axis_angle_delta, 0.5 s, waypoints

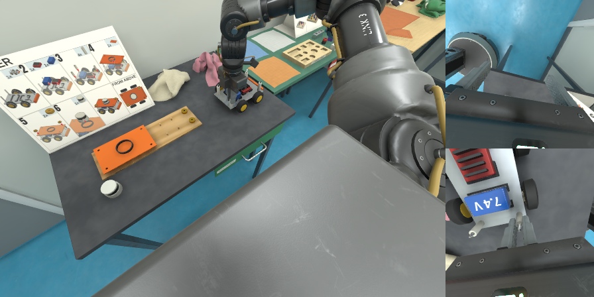R 525 -384 847, 0 -1 -100, -100 -2 0, 13. L 449 400 962, 0 0 -100, 100 9 0, 110. Base. Head -36 58. Camera 106 -40 1325, 44 -31 -84, -58 -81 0

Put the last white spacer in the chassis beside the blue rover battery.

right position: 0.0 0.0 -0.2; rotation: 0.98 0.18 0.01 0.1; gripper: 3.1
left position: 0.0 0.0 0.0
